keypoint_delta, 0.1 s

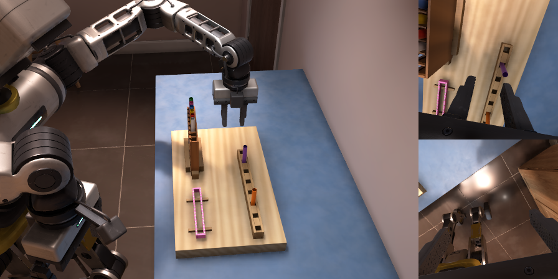R -187 554 355, 0 100 0, -26 0 -97, 110. L 67 740 916, -1 100 0, 100 1 9, 36. Base. Camera 1754, 0 66 75, 100 0 0

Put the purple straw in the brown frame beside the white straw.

R500500500500500500500500500 L528541497502500500502500500 B500500500
